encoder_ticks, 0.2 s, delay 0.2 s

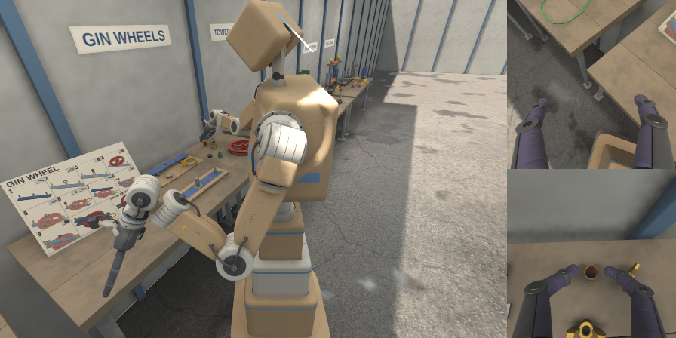R joints 33 23 52 57 -3 -60 69, 460 -715 46, 50 -35 -79, -57 -82 0, 38, tips 0 -28 146, 0 27 147. L joints 19 17 -5 120 17 -107 100, 461 374 164, 51 19 -84, 34 -94 -1, 126, tips 0 75 146, 0 -74 147. Torso joints 589. Base. Camera 67 767 678, 4 -86 -51, -100 -3 -4
2428,2312,2636,2701,2015,1367,2836,38,0,-28,146,0,27,147,2262,2246,1986,3408,2240,831,3183,126,0,75,146,0,-74,147,589,0,0,2048

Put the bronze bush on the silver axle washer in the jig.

2427,2320,2644,2623,2012,1440,2828,39,0,-28,146,0,27,147,2262,2246,1986,3408,2240,831,3183,126,0,75,146,0,-74,147,589,0,0,2048
